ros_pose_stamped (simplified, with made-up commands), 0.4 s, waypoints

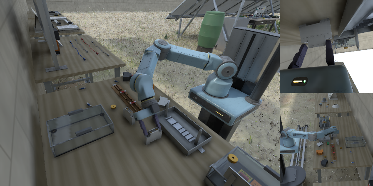R 640 110 62, 0 71 -71, -100 0 1, 54. Base. Camera 955 434 524, -46 -69 -56, -85 53 5
pose: {position: {x: 0.6398, y: 0.1100, z: 0.0623}, orientation: {x: -0.651, y: 0.655, z: 0.273, w: 0.269}}
gripper: {position: 0.0544}
base: {forward: 0.0000, left: 0.0000, turn_left: 0.000}

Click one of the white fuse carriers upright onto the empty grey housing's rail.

pose: {position: {x: 0.6378, y: 0.1162, z: 0.0609}, orientation: {x: -0.701, y: 0.698, z: 0.105, w: 0.103}}
